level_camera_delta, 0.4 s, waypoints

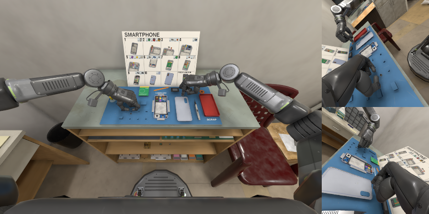R 119 432 418, -33 94 9, -91 -34 24, 0, tips 21 45 80, 18 48 125, 6 44 75, -10 40 66, -23 39 60. L -153 470 339, 2 100 0, -100 2 -3, 4, tips 18 -33 106, 18 -61 108, 6 -43 74, -10 -40 66, -21 -39 59. Base. Head 0 50. Camera 496, 0 79 61, 100 0 0

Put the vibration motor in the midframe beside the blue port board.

R500500500t500500500i500500500m500499500r500500500l500500500 L499519491500500500499t500500500m500500501r500500500l500500500 B500500500 E499499
